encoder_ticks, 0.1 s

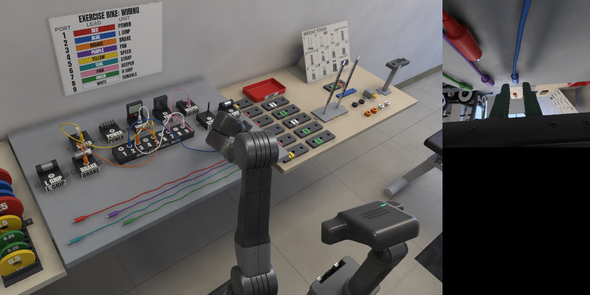R joints 20 31 87 -58 59 -78, 518 -372 31, -1 -76 -65, 100 -2 0, 19. Torso joints 220. Base. Camera -215 483 974, 54 -50 -68, -60 -79 12
2272,2405,3038,1388,2714,1165,19,220,0,0,2048

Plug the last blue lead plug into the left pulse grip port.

2281,2414,3044,1377,2698,1176,19,220,0,0,2048
